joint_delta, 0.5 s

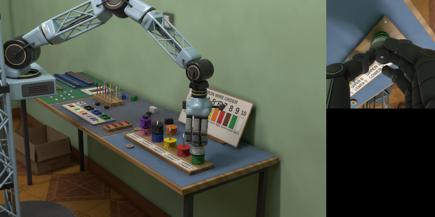R joints 34 59 -28 73 30 55 64, 590 -631 119, 1 0 -100, -66 -75 0, 23, tips 0 -21 176, 30 14 176, 0 25 179, -30 14 176. Torso joints 523. Base. Camera -384 -2140 821, 45 84 -31, 88 -47 1

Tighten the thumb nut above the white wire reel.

R447535394493610539971485t500507497i500502501m500490497r500501500 B500500500
